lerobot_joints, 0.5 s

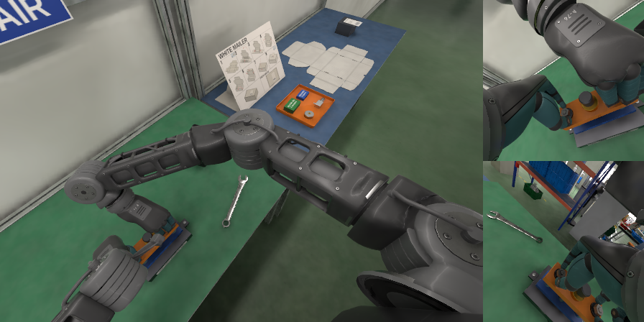R joints 81 11 -94 65 109 -109 -137, 485 -54 118, -1 0 -100, -97 -25 1, 10, tips 15 29 125, 15 65 125, 6 44 74, -10 40 66. L joints 69 33 -87 117 34 -91 90, 485 55 117, 0 0 -100, -99 -13 0, 11, tips 15 -28 125, 15 -65 125, 7 -44 74, -10 -40 66. Torso joints 399. Base. Camera 204 -55 701, 35 -43 -83, -78 -63 0
{"right_j1.pos": 81.1, "right_j2.pos": 11.1, "right_j3.pos": -94.2, "right_j4.pos": 65.5, "right_j5.pos": 109.2, "right_j6.pos": -109.3, "right_j7.pos": -136.8, "right_grip.pos": 11, "right_thumb_x.pos": 15.2, "right_thumb_y.pos": 28.6, "right_thumb_z.pos": 124.7, "right_index_x.pos": 15.0, "right_index_y.pos": 64.7, "right_index_z.pos": 125.3, "right_middle_x.pos": 6.3, "right_middle_y.pos": 43.5, "right_middle_z.pos": 74.4, "right_ring_x.pos": -9.8, "right_ring_y.pos": 40.3, "right_ring_z.pos": 65.9, "left_j1.pos": 69.0, "left_j2.pos": 33.3, "left_j3.pos": -86.8, "left_j4.pos": 116.9, "left_j5.pos": 33.7, "left_j6.pos": -90.8, "left_j7.pos": 89.9, "left_grip.pos": 11, "left_thumb_x.pos": 14.8, "left_thumb_y.pos": -28.3, "left_thumb_z.pos": 124.6, "left_index_x.pos": 15.0, "left_index_y.pos": -64.8, "left_index_z.pos": 125.1, "left_middle_x.pos": 6.7, "left_middle_y.pos": -43.7, "left_middle_z.pos": 74.5, "left_ring_x.pos": -9.8, "left_ring_y.pos": -39.9, "left_ring_z.pos": 65.7, "t1.pos": 398.7, "forward.pos": 0.0, "left.pos": 0.0, "turn_left.pos": 0.0}

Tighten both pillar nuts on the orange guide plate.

{"right_j1.pos": 80.5, "right_j2.pos": 12.0, "right_j3.pos": -93.2, "right_j4.pos": 65.8, "right_j5.pos": 110.1, "right_j6.pos": -108.1, "right_j7.pos": -133.1, "right_grip.pos": 0, "right_thumb_x.pos": 15.7, "right_thumb_y.pos": 35.4, "right_thumb_z.pos": 123.9, "right_index_x.pos": 15.9, "right_index_y.pos": 58.0, "right_index_z.pos": 124.6, "right_middle_x.pos": 6.3, "right_middle_y.pos": 43.6, "right_middle_z.pos": 74.6, "right_ring_x.pos": -9.8, "right_ring_y.pos": 40.3, "right_ring_z.pos": 66.0, "left_j1.pos": 69.2, "left_j2.pos": 34.7, "left_j3.pos": -87.0, "left_j4.pos": 117.7, "left_j5.pos": 34.0, "left_j6.pos": -87.6, "left_j7.pos": 86.2, "left_grip.pos": 4, "left_thumb_x.pos": 14.8, "left_thumb_y.pos": -32.0, "left_thumb_z.pos": 124.3, "left_index_x.pos": 15.1, "left_index_y.pos": -58.9, "left_index_z.pos": 125.3, "left_middle_x.pos": 6.6, "left_middle_y.pos": -43.8, "left_middle_z.pos": 74.7, "left_ring_x.pos": -9.8, "left_ring_y.pos": -39.9, "left_ring_z.pos": 65.4, "t1.pos": 398.7, "forward.pos": 0.0, "left.pos": 0.1, "turn_left.pos": 0.0}
